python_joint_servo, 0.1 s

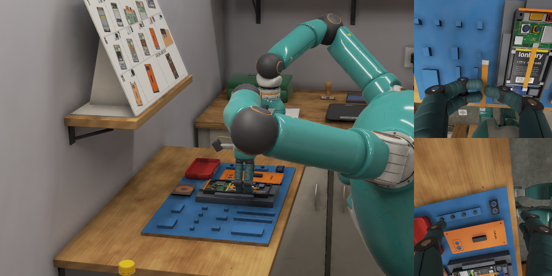R joints -25 146 69 117 -57 75 77, 386 -146 981, 0 0 -100, -99 17 0, 126, tips 0 -75 146, 12 74 147, -12 74 147. L joints 127 70 -81 125 -70 87 -8, 395 137 960, 0 2 -100, 1 -100 -2, 1, tips 0 10 129, 12 -8 130, -12 -8 130. Torso joints 393. Base. Camera 89 1681 1602, 24 -92 -30, -97 -25 -2
right.servo_j([-0.429, 2.554, 1.202, 2.043, -0.988, 1.314, 1.350])
right.gripper.move(0.126)
right.move_thumb(0.000, -0.075, 0.146)
right.move_index(0.012, 0.074, 0.147)
right.move_middle(-0.012, 0.074, 0.147)
left.servo_j([2.208, 1.226, -1.410, 2.177, -1.230, 1.513, -0.141])
left.gripper.move(0.001)
left.move_thumb(0.000, 0.010, 0.129)
left.move_index(0.012, -0.008, 0.130)
left.move_middle(-0.012, -0.008, 0.130)
torso.move(0.393)
base.move(0.000, 0.000, 0.000)

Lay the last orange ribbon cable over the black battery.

right.servo_j([-0.428, 2.553, 1.203, 2.043, -0.987, 1.314, 1.350])
left.servo_j([2.225, 1.085, -1.416, 2.058, -1.234, 1.508, -0.108])
left.gripper.move(0.000)
left.move_thumb(0.000, 0.009, 0.128)
left.move_index(0.012, -0.006, 0.129)
